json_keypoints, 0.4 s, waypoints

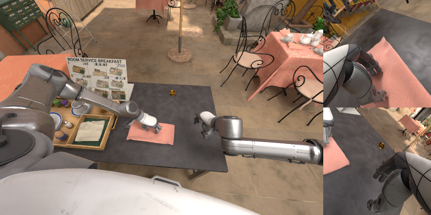R 479 -107 951, 0 0 -100, 85 52 0, 51, tips 13 17 134, 26 84 135, 7 85 135, -11 43 72. L 440 164 840, 0 -2 -100, -12 99 -2, 42, tips 14 -22 134, 25 -80 135, 7 -80 135, -11 -44 71. Base. Head 14 54. Camera 126 18 1574, 56 14 -81, 25 -97 0
{"right": {"points": [478.6, -107.7, 1071.3, 448.7, -125.9, 951.1, 509.5, -88.9, 951.5], "thumb": [13.1, 17.1, 133.7], "index": [25.6, 84.2, 135.1], "middle": [6.8, 84.8, 135.3], "ring": [-10.8, 43.2, 71.6]}, "left": {"points": [440.0, 166.4, 959.8, 435.9, 195.1, 839.4, 443.2, 133.8, 840.3], "thumb": [13.8, -21.8, 134.1], "index": [25.4, -79.8, 135.2], "middle": [6.8, -79.9, 135.3], "ring": [-10.6, -43.6, 71.5]}, "base": [0.0, 0.0, 0.000], "head": [0.251, 0.949]}

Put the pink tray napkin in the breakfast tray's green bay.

{"right": {"points": [478.6, -107.0, 1071.4, 448.7, -125.3, 951.3, 509.4, -88.3, 951.6], "thumb": [13.4, 17.0, 133.8], "middle": [6.7, 84.0, 135.2], "ring": [-10.8, 43.6, 71.2]}, "left": {"points": [439.5, 166.5, 954.8, 435.7, 195.1, 834.3, 443.3, 133.8, 835.3], "thumb": [13.8, -21.7, 134.1], "middle": [6.8, -80.1, 135.3], "ring": [-10.6, -42.9, 70.8]}, "base": [0.0, -0.6, 0.000], "head": [0.236, 0.944]}
